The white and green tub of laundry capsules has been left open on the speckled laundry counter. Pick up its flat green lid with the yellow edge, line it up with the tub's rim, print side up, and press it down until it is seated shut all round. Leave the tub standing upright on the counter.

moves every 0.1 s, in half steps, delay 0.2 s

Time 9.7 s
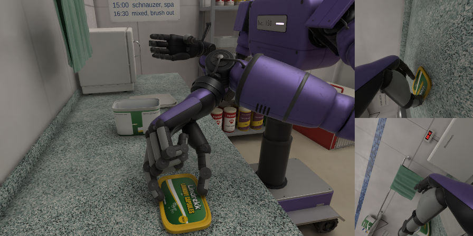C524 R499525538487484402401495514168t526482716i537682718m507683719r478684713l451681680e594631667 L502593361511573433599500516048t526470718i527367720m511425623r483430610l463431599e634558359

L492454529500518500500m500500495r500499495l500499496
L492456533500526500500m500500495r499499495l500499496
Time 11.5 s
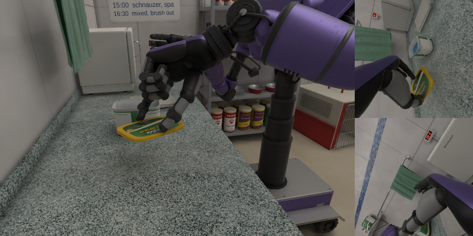C524 R499525538487484402401495514168t526482716i537682718m507683719r478684713l451681680e594631667 L485563398451573452568498427050t526470718i527367720m511421610r482424598l461426589e644539352

L479486544502536501500
L479488544503536499500
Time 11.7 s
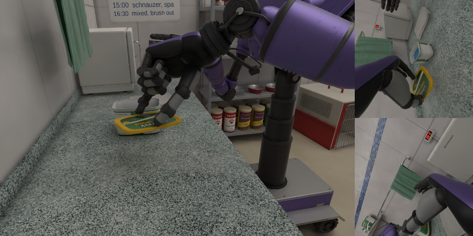C524 R499525538487484402401495514168t526482716i537682718m507683719r478684713l451681680e594631667 L482560405443573462554499416050t526470718i527367720m511421610r482424598l461426589e642540352

L478490543503534499500
L477492545504534501500
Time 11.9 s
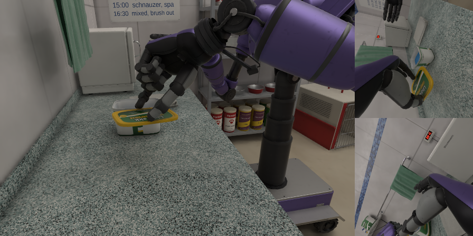C524 R499525538487484402401495514168t526482716i537682718m507683719r478684713l451681680e594631667 L480559409439573468545499411050t526470718i527367720m511421610r482424598l461426589e638541353

L478494546503532499500
L479494541502526501500
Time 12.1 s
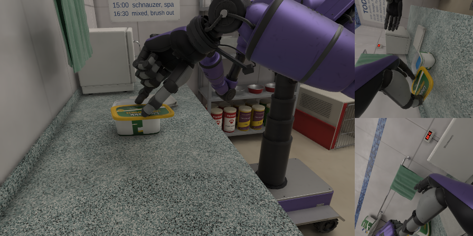C524 R499525538487484402401495514168t526482716i537682718m507683719r478684713l451681680e594631667 L476557416435573479529499404050t526470718i527367720m511421610r482424598l461426589e633543354

L482496536500518500500
L488498528500508500500
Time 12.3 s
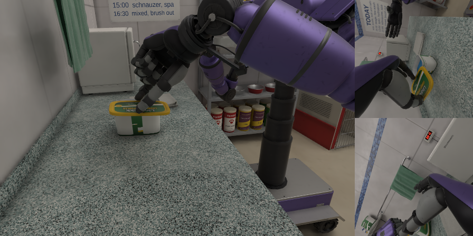C524 R499525538487484402401495514168t526482716i537682718m507683719r478684713l451681680e594631667 L474557422433573489516500401050t526470718i527367720m511421610r482424598l461426589e627546357

L491498520
L497496512
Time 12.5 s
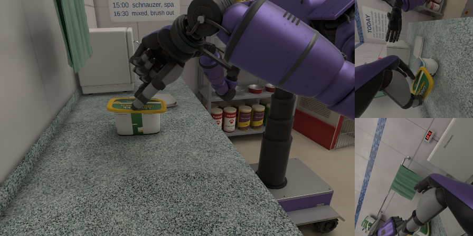C524 R499525538487484402401495514168t526482716i537682718m507683719r478684713l451681680e594631667 L472557426432573495508500400050t526470718i527367720m511421610r482424598l461426589e622548359

L500496507
hold
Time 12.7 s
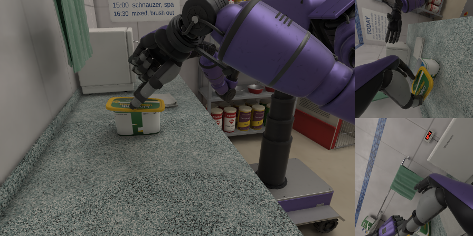C524 R499525538487484402401495514168t526482716i537682718m507683719r478684713l451681680e594631667 L470557428432573495507500400050t526470718i527367720m511421610r482424598l461426589e619549360

hold
hold
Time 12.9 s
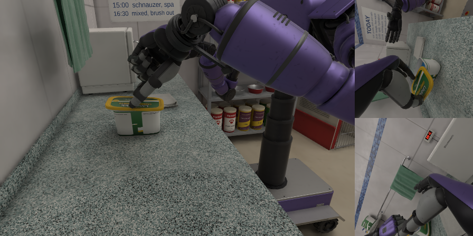C524 R499525538487484402401495514168t526482716i537682718m507683719r478684713l451681680e594631667 L470557429432573495508500400050t526470718i527367720m511421610r482424598l461426589e619549360

hold
hold
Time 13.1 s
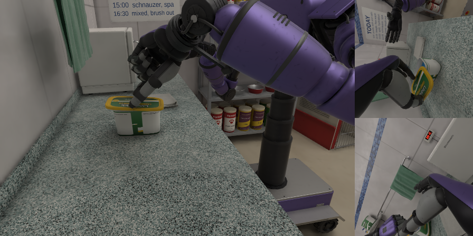C524 R499525538487484402401495514168t526482716i537682718m507683719r478684713l451681680e594631667 L470557429432573495508500400050t526470718i527367720m511421610r482424598l461426589e619549360

L502502543506500499500e466512518
L501508583508500498500
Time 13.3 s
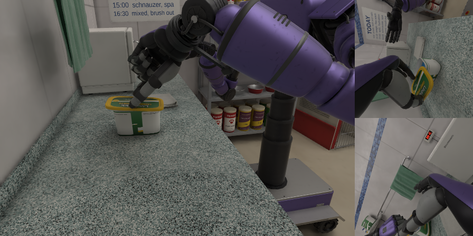C524 R499525538487484402401495514168t526482716i537682718m507683719r478684713l451681680e594631667 L470557429432573495508500400050t526470718i527367720m511421610r482424598l461426589e619549360

L500512599508500498500
L498512588507502500500
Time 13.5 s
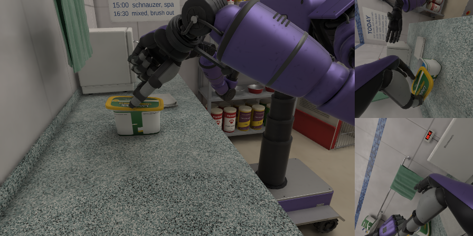C524 R499525538487484402401495514168t526482716i537682718m507683719r478684713l451681680e594631667 L470557432432574497507502400050t526470718i527367720m511421610r482424598l461426589e618549361

L498520557
L496524534
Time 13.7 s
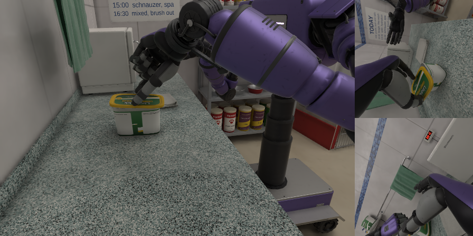C524 R499525538487484402401495514168t526482716i537682718m507683719r478684713l451681680e594631667 L469558441433574498508504400050t526470718i527367720m511421610r482424598l461426589e614552363

L497520515503502502500
L498514506
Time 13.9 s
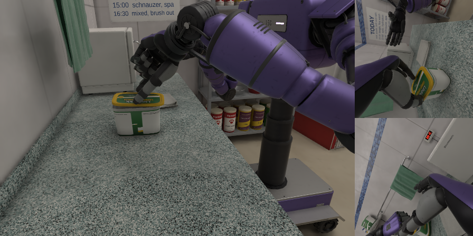C524 R499525538487484402401495514168t526482716i537682718m507683719r478684713l451681680e594631667 L469561450434575499508505400050t526470718i527367720m511421610r482424598l461426589e611554365

L497504501
L496500502
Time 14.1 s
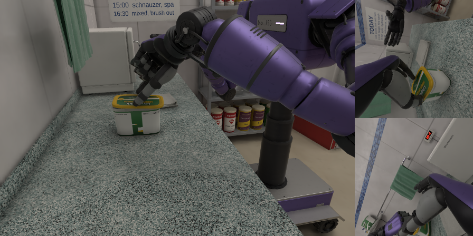C524 R499525538487484402401495514168t526482716i537682718m507683719r478684713l451681680e594631667 L468563452434575499507506400050t526470718i527367720m511421610r482424598l461426589e611555366

L492498504501500498500
L493498507
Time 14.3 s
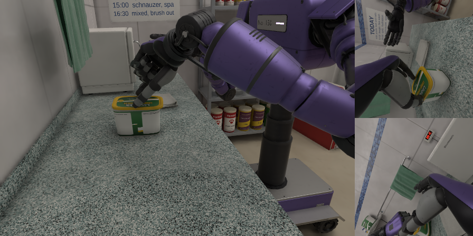C524 R499525538487484402401495514168t526482716i537682718m507683719r478684713l451681680e594631667 L467564452433574500507507400050t526470718i527367720m511421610r482424598l461426589e611556366

L494498508499500497500
L497500508499500494500
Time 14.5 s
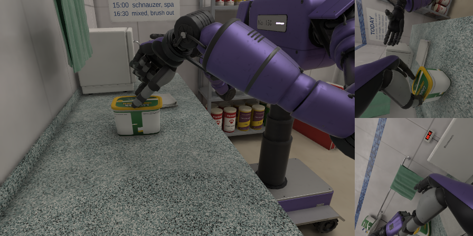C524 R499525538487484402401495514168t526482716i537682718m507683719r478684713l451681680e594631667 L466565453434575501507507401050t526470718i527367720m511421610r482424598l461426589e610556367

L497500508497500493500
L498502506495500494500
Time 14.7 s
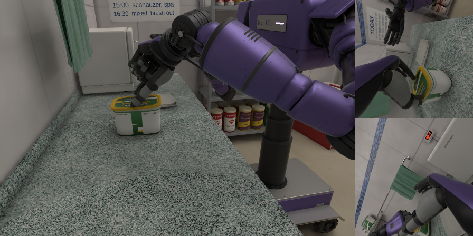C524 R499525538487484402401495514168t526482716i537682718m507683719r478684713l451681680e594631667 L466565453435576501507507400050t525470718i527367720m511421610r482424598l461426589e608556367

L501506506495500494500
L501508506495500494500
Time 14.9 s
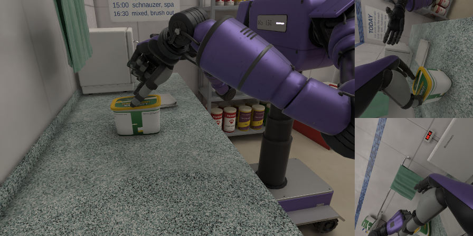C524 R499525538487484402401495514168t526482716i537682718m507683719r478684713l451681680e594631667 L465565454437577499507505400050t525471718i527367720m511421610r482424598l461426589e605555368

L502510504
L504514501498500499500
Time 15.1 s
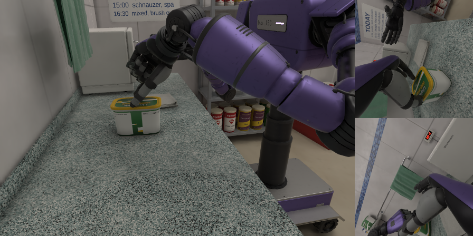C524 R499525538487484402401495514168t526482716i537682718m507683719r478684713l451681680e594631667 L465565454439579497507502400050t524471718i527368719m511421610r482424598l461426589e603554369

L504520498
L503524499
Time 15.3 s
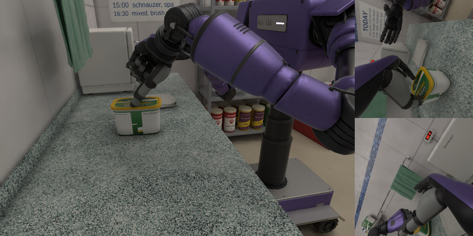C524 R499525538487484402401495514168t526482716i537682718m507683719r478684713l451681680e594631667 L465566455440580496507500400051t524471718i526368719m511421610r482424598l461426589e601554370

L503522499
L503520499
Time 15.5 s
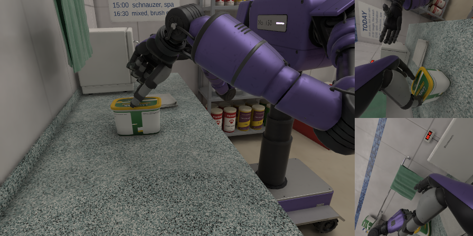C524 R500525538487484402401495514168t526482716i537682718m507683719r478684713l451681680e594631667 L465566454439579496508500400050t523471717i526368719m511421610r482424598l461426589e602554370

hold
hold
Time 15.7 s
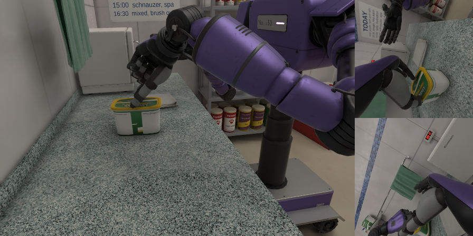C524 R500525538487484402401495514168t526482716i537682718m507683719r478684713l451681680e594631667 L466567454439579496508501400051t523471717i525368719m511421610r482424598l461426589e603554369

L503514499
L503508499
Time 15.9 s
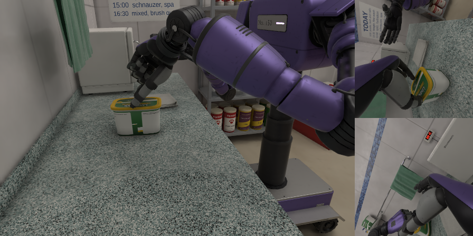C524 R500525538487484402401495514168t526482716i537682718m507683719r478684713l451681680e594631667 L466567454439579496508501400051t522471717i525368719m511421610r482424598l461426589e603555369

L504502501
L506496502
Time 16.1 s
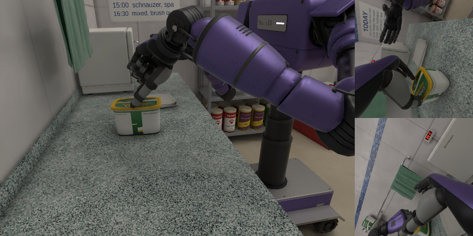C524 R499525538487484402401495514168t526482716i537682718m507683719r478684713l451681680e594631667 L466567454439579496508501400051t522471717i525367719m511421610r482424598l461426589e603554369

L506492502
L506492502
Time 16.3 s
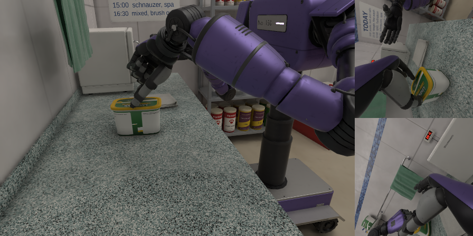C524 R499525538487484402401495514168t526482716i537682718m507683719r478684713l451681680e594631667 L466566454439579496508501400050t523471717i526367719m511421610r482424598l461426589e602554369

hold
hold
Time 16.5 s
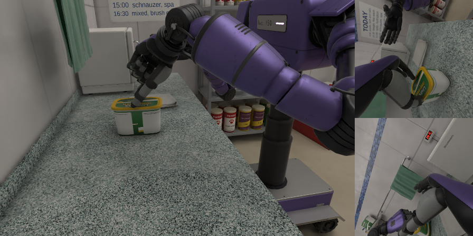C524 R499525538487484402401495514168t526482716i537682718m507683719r478684713l451681680e594631667 L466566454440580496507500400050t525471718i527368719m511421610r482424598l461426589e602554369

L504496501i500508499
L506498502t501497500i500502500m500501504r500501503l501501503
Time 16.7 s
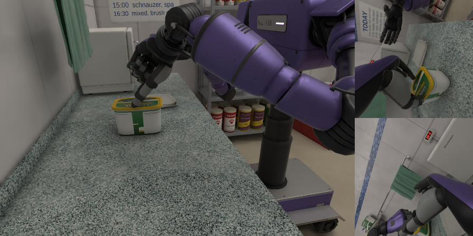C524 R499525538487484402401495514168t526482716i537682718m507683719r478684713l451681680e594631667 L466566454440580496507500400050t526471718i527368719m511421610r482424598l461426589e602554369

Lt501508500i500490500m500501510r501505507l502503508
L504498501t501515500i500483500m500504515r500502510l502506510
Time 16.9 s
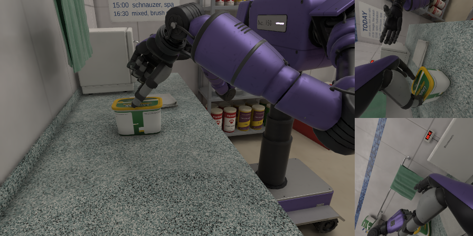C524 R499525538487484402401495514168t526482716i537682718m507683719r478684713l451681680e594631667 L466566454440580496507500400050t526471718i527368719m511421610r482424598l461426589e602554369

Lt500515500i499483500m500502514r500502507l501503510
L503498499t500510500i500491500m500500510l500501507
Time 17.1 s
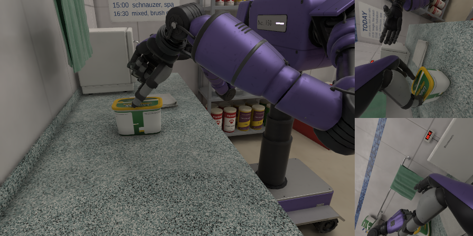C524 R499525538487484402401495514168t526482716i537682718m507683719r478684713l451681680e594631667 L466566455440580496507500400051t526472718i527366720m511422615r482427602l462428593e602554369

L503486499t500503500r500500504l501500503
L506472499r500500504l501500502
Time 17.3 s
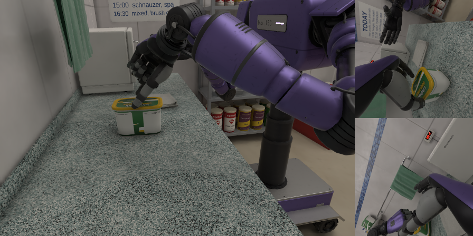C524 R499525538487484402401495514168t526482716i537682718m507683719r478684713l451681680e594631667 L467566455440580496507500400066t526482718i526354720m511425623r483428607l463432598e602554369

L512454496r500500504
L523442494r500501503
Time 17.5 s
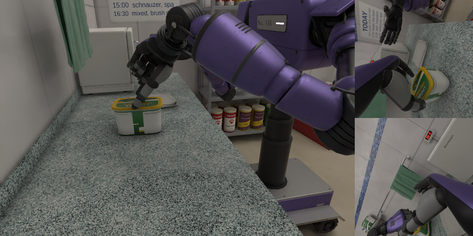C524 R499525538487484402401495514168t526482716i537682718m507683719r478684713l451681680e594631667 L467565454440580496507500400075t526487718i526349720m511424630r483429610l462432603e602553369

L548438487
L571446478r500501502e526474476
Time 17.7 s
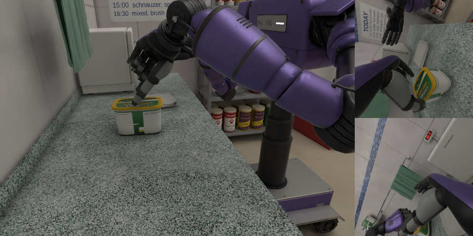C524 R499525538487484402401495514168t526482716i537682718m507683719r478684713l451681680e594631667 L467561454440580496507500400075t526487718i527349720m511424630r483429613l463432604e601552369

R506498499 L584454473
L586462474
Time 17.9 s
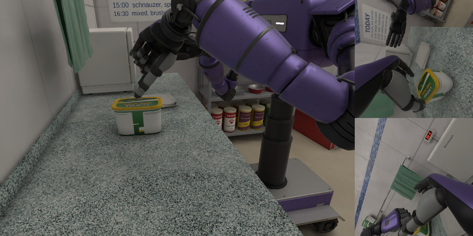C524 R499525538487484402401495514168t526482716i537682718m507683719r478684713l451681680e594631667 L470556454439579496507500400075t526487718i527349720m511424630r483429614l463432604e603549367

L575472479
L558480482
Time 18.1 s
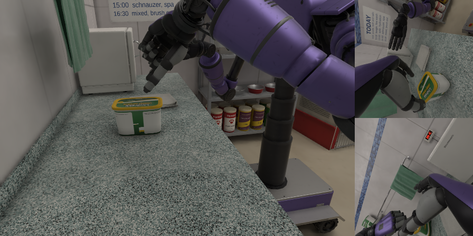C524 R499525538487484402401495514168t526482716i537682718m507683719r478684713l451681680e594631667 L481549450439579495508500400075t526487718i527349720m511424630r483430616l463432604e610545362

L530490489
L509498494
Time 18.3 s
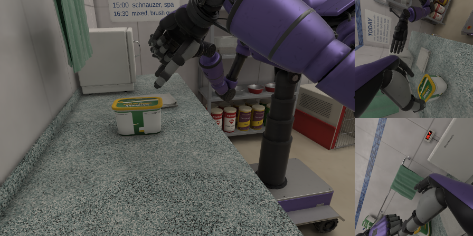C524 R500525538487484402401495514168t526482716i537682718m507683719r478684713l451681680e594631667 L489545448438578496508500400075t526487718i527349720m511424630r483430616l463432604e618543359

hold
hold
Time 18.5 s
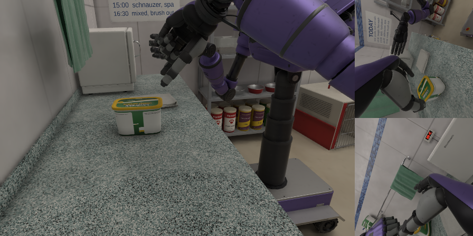C524 R500525538487484402401495514168t526482716i537682718m507683719r478684713l451681680e594631667 L493544447438578496507501400075t526487718i527349720m511424630r483430616l463432604e622542357

L504498501
hold
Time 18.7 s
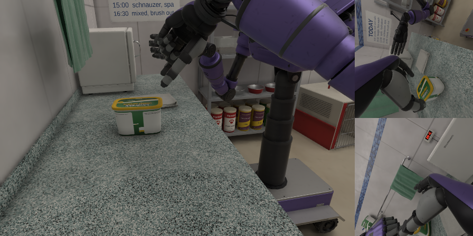C524 R499525538487484402401495514168t526482716i537682718m507683719r478684713l451681680e594632667 L493545446439579496507501400075t526487718i527349720m511424630r483430616l463432604e621542357

hold
hold
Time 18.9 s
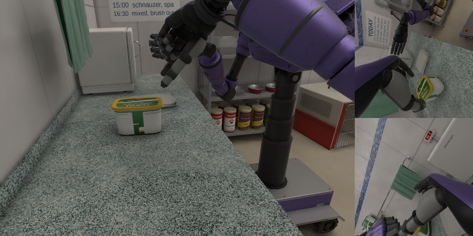C524 R500525538487484402401495514168t526482716i537682718m507683719r478684713l451681680e594632667 L493545446440580496507500400075t526487718i527349720m511424630r483430616l463432604e621541357

hold
hold
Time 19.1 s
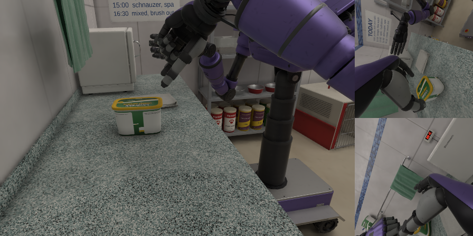C524 R499525538487484402401495514168t526482716i537682718m507683719r478684713l451681680e594632667 L493545446440580496507500400075t526487718i527349720m511424630r483430616l463432604e621541357

hold
hold
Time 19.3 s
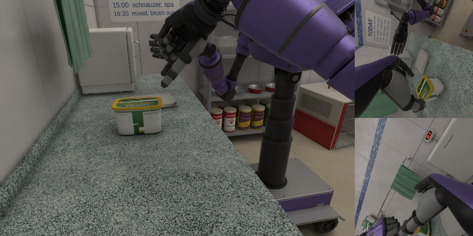C524 R500525538487484402401495514168t526482716i537682718m507683719r478684713l451681680e594632667 L493545446440580496507500400075t526487718i527349720m511424630r483430616l463432604e620541357

hold
hold
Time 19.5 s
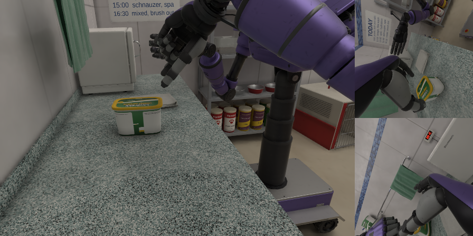C524 R500525538487484402401495514168t526482716i537682718m507683719r478684713l451681680e594632667 L493545446440580496507500400075t526487718i527349720m511424630r483430616l463432604e620541357

hold
hold
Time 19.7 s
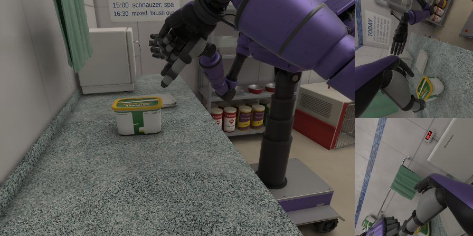C524 R500525538487484402401495514168t526482716i537682718m507683719r478684713l451681680e594632667 L493545446440580496507500400075t526487718i527349720m511424630r483430616l463432604e620541357

done
